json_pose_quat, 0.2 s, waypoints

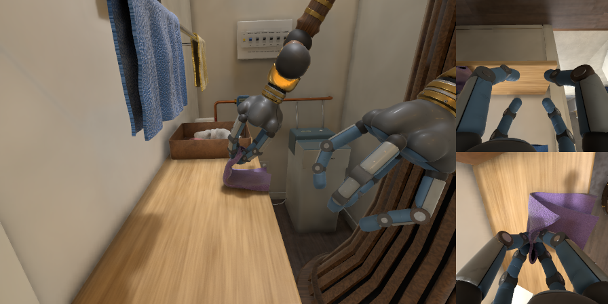R 524 19 953, 49 -4 -87, -55 76 -35, 9, tips 0 -13 180, 16 1 182, 2 16 182, -11 -3 178. L 354 305 984, 58 0 -81, -58 71 -41, 70, tips 0 45 179, 45 0 179, 0 -45 179, -45 0 179. Base. Camera 534 632 1202, 3 -93 -36, -100 -2 -3
{"right": {"position": [0.524, 0.019, 0.953], "rotation": [0.231, -0.328, 0.910, -0.106], "gripper": 0.009, "thumb": [0.000, -0.013, 0.180], "index": [0.016, 0.001, 0.182], "middle": [0.002, 0.016, 0.182], "ring": [-0.011, -0.003, 0.178]}, "left": {"position": [0.354, 0.305, 0.984], "rotation": [0.282, -0.365, 0.879, -0.118], "gripper": 0.070, "thumb": [0.000, 0.045, 0.179], "index": [0.045, 0.000, 0.179], "middle": [0.000, -0.045, 0.179], "ring": [-0.045, 0.000, 0.179]}, "base": [0.000, 0.000, 0.000]}

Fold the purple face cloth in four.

{"right": {"position": [0.505, 0.024, 0.948], "rotation": [0.265, -0.321, 0.901, -0.125], "gripper": 0.000, "thumb": [0.000, 0.001, 0.171], "index": [-0.009, 0.000, 0.167], "middle": [0.000, -0.010, 0.167], "ring": [0.007, 0.000, 0.168]}, "left": {"position": [0.353, 0.305, 0.984], "index": [0.044, 0.000, 0.179], "middle": [0.000, -0.044, 0.179], "ring": [-0.044, 0.000, 0.179]}}
